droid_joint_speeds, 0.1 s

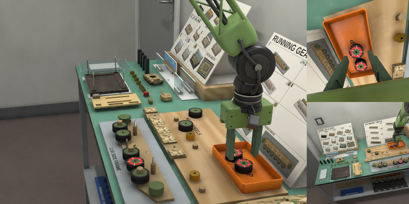R joints 11 70 74 0 36 -100, 1016 -185 51, 0 0 -100, -100 2 0, 53. Torso joints 858. Base. Camera 559 -1020 580, 25 89 -39, 96 -27 0

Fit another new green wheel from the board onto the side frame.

[-0.19, -0.10, 0.25, 0.00, -0.15, 0.19, 0.49, 0.000, 0.000, 0.000, 0.00]
